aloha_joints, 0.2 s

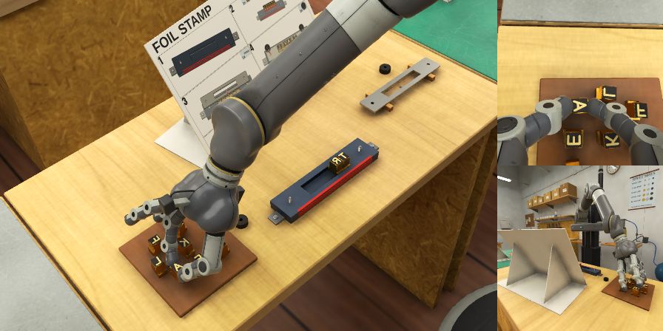R joints -55 67 1 69 41 24 7, 452 706 51, 4 54 -84, 100 0 4, 15, tips 0 -21 175, 30 115 164, 0 18 177, -30 115 165. Torso joints 912. Camera -109 920 882, 58 -38 -72, -61 -79 -7
[-0.956, 1.177, 0.022, 1.201, 0.711, 0.424, 0.129, 0.10, 0.000, -0.021, 0.175, 0.030, 0.115, 0.164, 0.000, 0.018, 0.177, -0.030, 0.115, 0.165, 0.912]

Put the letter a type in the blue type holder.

[-0.935, 1.125, 0.042, 1.257, 0.714, 0.417, 0.113, 0.00, 0.000, -0.010, 0.171, 0.030, 0.107, 0.169, 0.000, 0.002, 0.171, -0.030, 0.107, 0.170, 0.912]
